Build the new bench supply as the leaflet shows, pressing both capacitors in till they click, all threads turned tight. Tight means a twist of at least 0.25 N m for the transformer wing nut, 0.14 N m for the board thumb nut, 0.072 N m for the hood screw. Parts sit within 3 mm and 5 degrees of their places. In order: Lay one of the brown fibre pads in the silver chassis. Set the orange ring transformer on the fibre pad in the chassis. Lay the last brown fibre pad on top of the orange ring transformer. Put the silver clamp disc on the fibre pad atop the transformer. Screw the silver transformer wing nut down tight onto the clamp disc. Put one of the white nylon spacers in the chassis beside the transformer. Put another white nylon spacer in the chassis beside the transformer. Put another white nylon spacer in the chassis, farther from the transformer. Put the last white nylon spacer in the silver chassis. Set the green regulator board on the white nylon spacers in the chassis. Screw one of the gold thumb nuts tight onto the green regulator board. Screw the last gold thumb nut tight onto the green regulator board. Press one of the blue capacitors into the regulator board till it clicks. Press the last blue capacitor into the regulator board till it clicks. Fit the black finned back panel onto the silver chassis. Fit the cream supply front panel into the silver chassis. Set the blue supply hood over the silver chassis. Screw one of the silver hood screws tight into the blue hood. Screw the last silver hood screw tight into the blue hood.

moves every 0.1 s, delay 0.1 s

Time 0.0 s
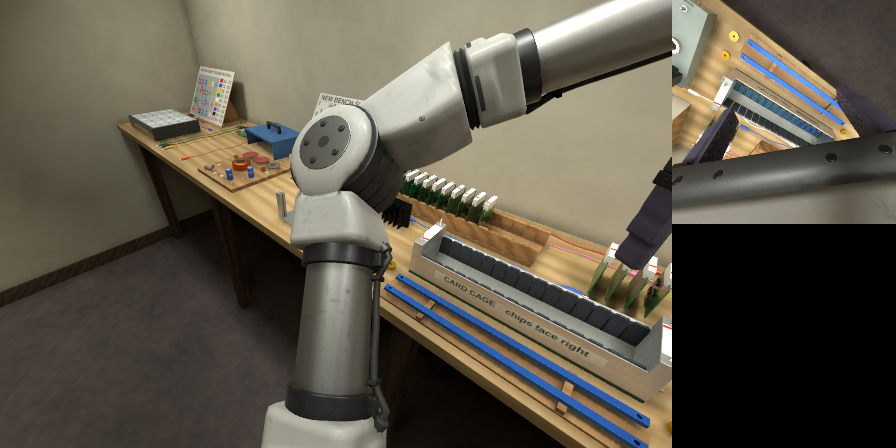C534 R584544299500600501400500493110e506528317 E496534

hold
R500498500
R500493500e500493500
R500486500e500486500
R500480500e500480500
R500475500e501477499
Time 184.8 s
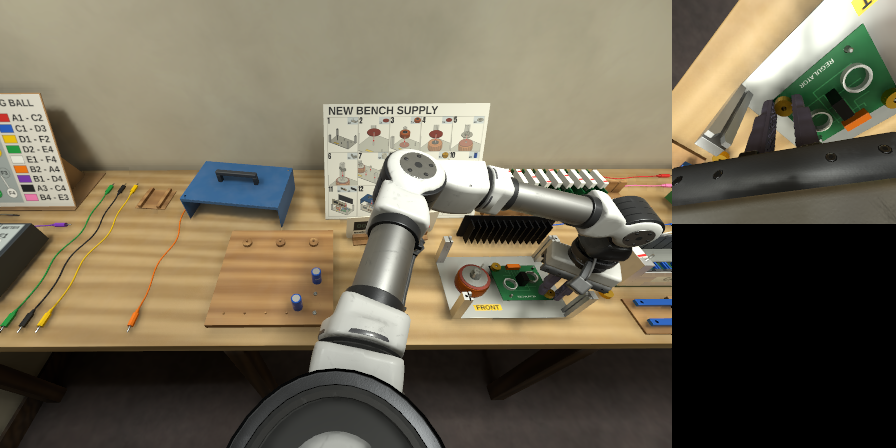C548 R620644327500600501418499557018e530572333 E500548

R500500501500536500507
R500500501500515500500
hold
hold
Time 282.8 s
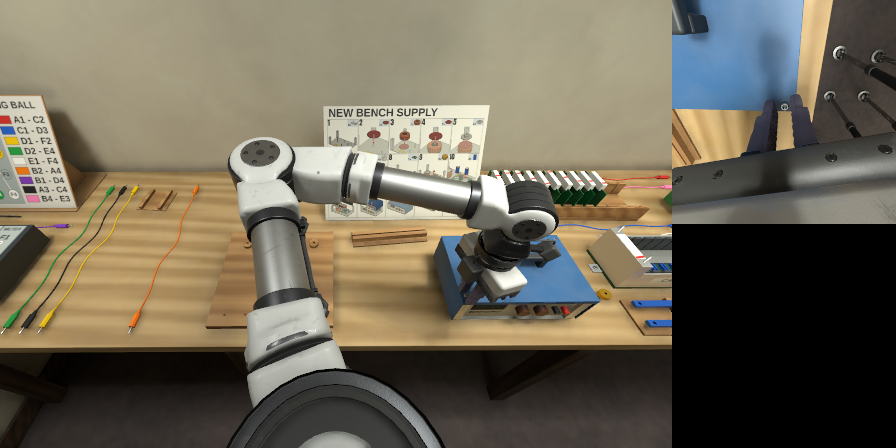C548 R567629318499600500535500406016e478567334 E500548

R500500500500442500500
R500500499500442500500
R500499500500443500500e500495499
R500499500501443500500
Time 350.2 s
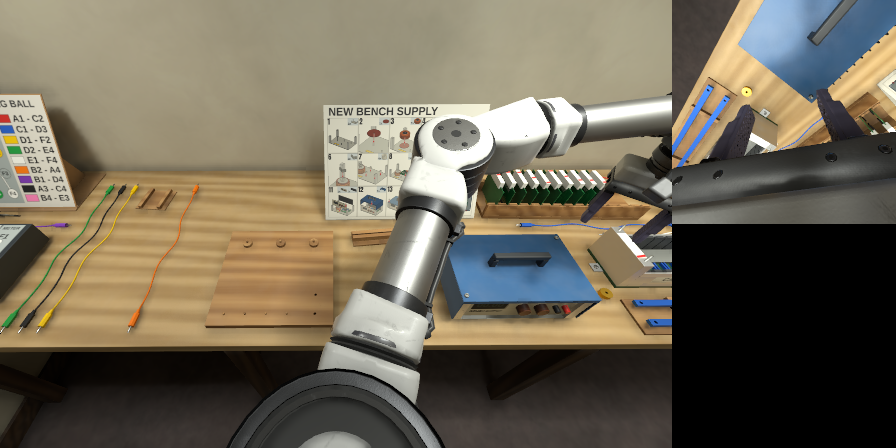C548 R629600336500600502420499560070e539555327 E500548

hold
hold
hold
hold
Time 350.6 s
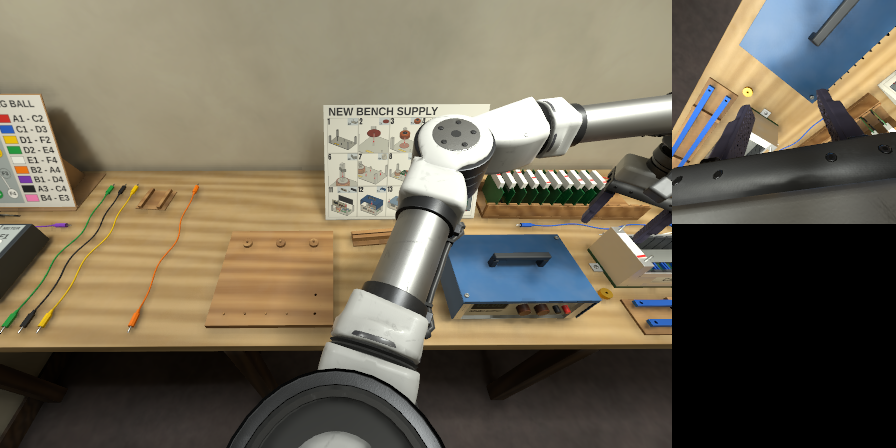C548 R629600336500600501420499560070e539555327 E500548

hold
hold
hold
hold
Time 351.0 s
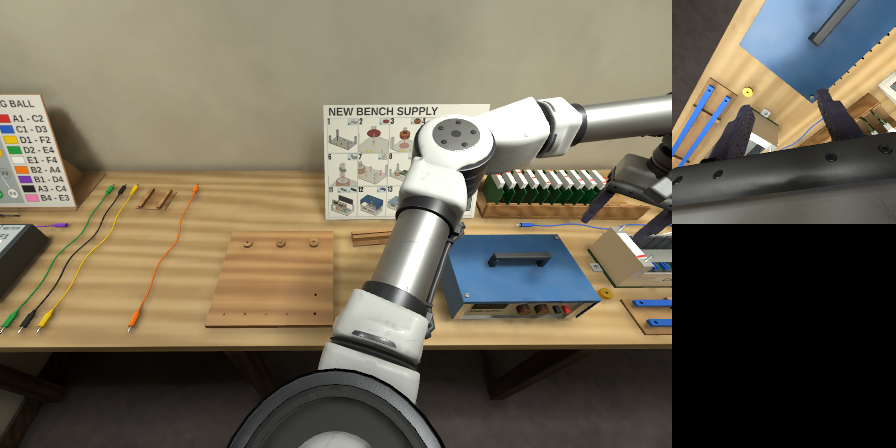C548 R629600336500600501420499560070e539555327 E500548

done
